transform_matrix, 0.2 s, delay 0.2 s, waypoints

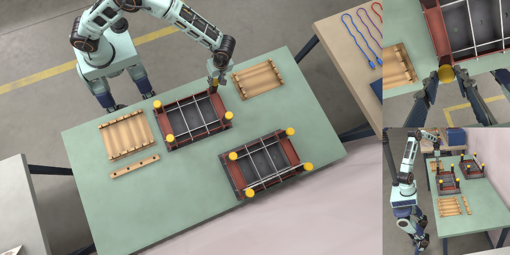R 352 458 1015, 0 0 -100, -2 -100 0, 36. Base. Camera 723 160 2031, -20 10 -98, 38 92 2
matrix: 1.000 -0.017 -0.005 0.352 -0.017 -1.000 0.003 0.458 -0.005 -0.003 -1.000 1.015; gripper: 0.036
base: 0.000 0.000 0.000

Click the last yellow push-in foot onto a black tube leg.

matrix: 1.000 -0.012 0.005 0.352 -0.012 -1.000 0.006 0.458 0.005 -0.006 -1.000 1.002; gripper: 0.000
base: 0.000 0.001 0.000
